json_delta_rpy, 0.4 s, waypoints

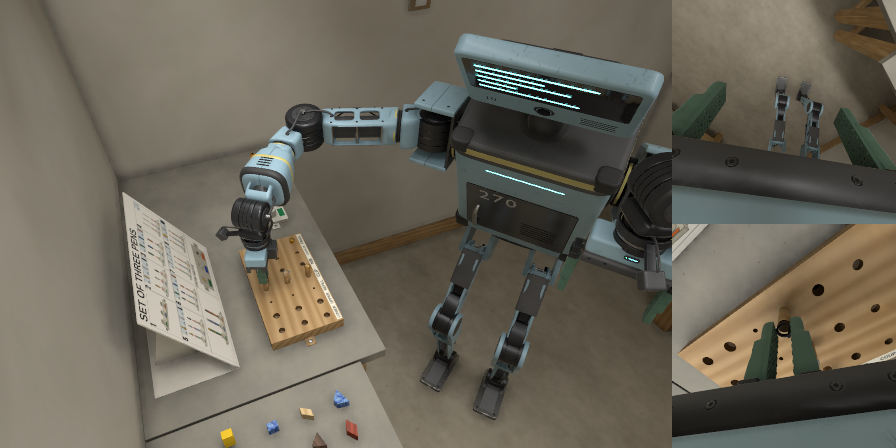R 514 -492 83, 0 0 -100, -85 -53 0, 15. L 484 193 412, 0 0 -100, 0 -100 0, 110. Base. Camera 1069 91 988, -61 -40 -68, -53 85 -2

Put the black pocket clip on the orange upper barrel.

{"right": {"position": {"x": -10.7, "y": -9.7, "z": 41.9}, "grip": 0.11}, "left": {"position": {"x": -0.1, "y": 0.1, "z": 0.1}}, "base": {"forward": -0.1, "left": -0.1, "turn_left": 0.0}}
